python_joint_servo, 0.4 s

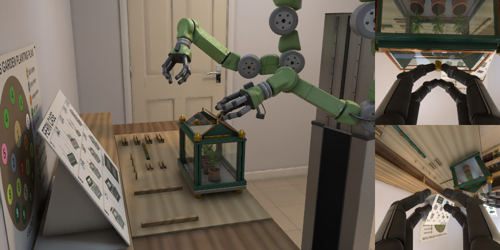R joints 41 -15 86 57 164 147 -28, 501 -350 327, 49 41 -77, -64 77 0, 24, tips 18 -20 146, 18 20 146, -18 20 146, -18 -20 146. L joints -42 -32 36 114 -12 -67 -44, 488 -27 257, 89 -24 -38, 26 97 1, 9, tips 19 14 146, 18 -11 146, -18 -3 146, -18 8 146. Torso joints 842. Base. Camera 1164 967 550, -46 -84 -27, -88 48 -1
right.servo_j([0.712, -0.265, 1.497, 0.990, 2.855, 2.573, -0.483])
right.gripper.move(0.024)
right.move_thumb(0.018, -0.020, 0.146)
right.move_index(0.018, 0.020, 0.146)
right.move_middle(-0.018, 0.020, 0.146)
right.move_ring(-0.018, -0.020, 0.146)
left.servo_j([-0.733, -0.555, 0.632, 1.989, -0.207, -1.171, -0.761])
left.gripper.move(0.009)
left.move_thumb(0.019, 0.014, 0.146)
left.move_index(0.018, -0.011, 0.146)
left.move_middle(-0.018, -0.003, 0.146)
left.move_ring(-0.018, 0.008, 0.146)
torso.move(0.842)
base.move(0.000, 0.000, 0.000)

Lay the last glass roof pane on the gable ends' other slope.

right.move_thumb(0.018, -0.021, 0.147)
right.move_index(0.018, 0.021, 0.146)
right.move_ring(-0.018, -0.019, 0.146)
left.servo_j([-0.734, -0.556, 0.619, 1.981, -0.222, -1.149, -0.754])
left.gripper.move(0.000)
left.move_thumb(0.019, 0.004, 0.142)
left.move_index(0.018, 0.003, 0.140)
left.move_middle(-0.018, 0.013, 0.138)
left.move_ring(-0.018, -0.008, 0.139)
